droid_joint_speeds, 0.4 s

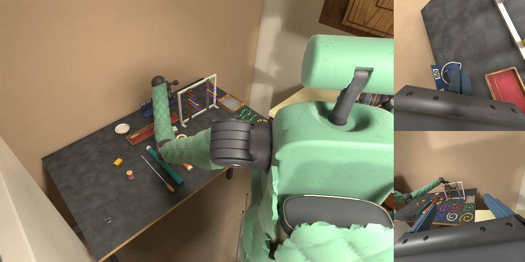R joints 2 37 6 122 -78 56 -47, 662 -282 1254, 47 88 -9, 88 -47 1, 110. L joints 32 31 2 63 -135 72 -98, 940 623 963, 51 -20 -84, -86 -19 -48, 2. Torso joints 920. Base. Camera -459 273 2053, 70 10 -70, 11 -99 -3

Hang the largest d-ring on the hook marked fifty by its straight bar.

[0.00, 0.00, 0.00, 0.00, 0.00, 0.00, 0.00, 0.00, -0.02, -0.05, 0.03, -0.18, 0.07, -0.42, -0.25, 1.00, 0.000, 0.000, 0.000, 0.000]
